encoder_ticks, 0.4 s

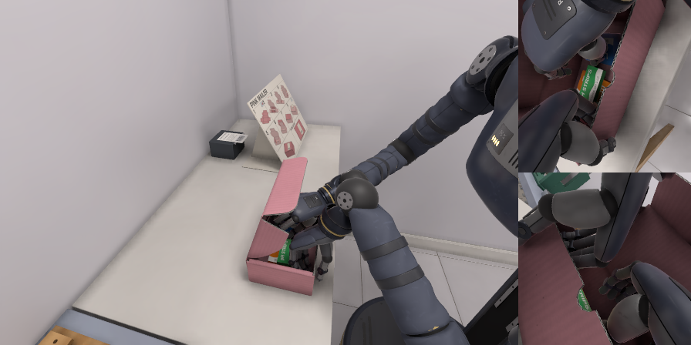R joints 19 25 -56 111 -13 -39 28, 499 22 46, 57 16 -81, 56 65 52, 36, tips 23 24 124, 21 75 125, 4 75 125, -12 75 122, -27 78 109. L joints 16 14 -40 121 4 -109 10, 406 108 33, -16 38 -91, -87 39 31, 6, tips 15 -36 124, 19 -60 125, 5 -53 123, -12 -55 122, -23 -61 110. Torso joints 685. Base. Camera 413 461 543, 25 -79 -56, -96 -28 -4
2261,2335,1407,3316,1904,1601,2363,36,23,24,124,21,75,125,4,75,125,-12,75,122,-27,78,109,2234,2212,1595,3419,2088,813,2160,6,15,-36,124,19,-60,125,5,-53,123,-12,-55,122,-23,-61,110,685,0,0,2048

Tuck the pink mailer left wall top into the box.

2257,2335,1408,3305,1901,1609,2366,55,18,5,125,21,76,125,4,76,125,-12,75,122,-27,78,109,2205,2293,1629,3476,2188,914,2059,46,15,-18,124,21,-80,124,4,-76,125,-12,-82,121,-29,-85,107,684,0,0,2048
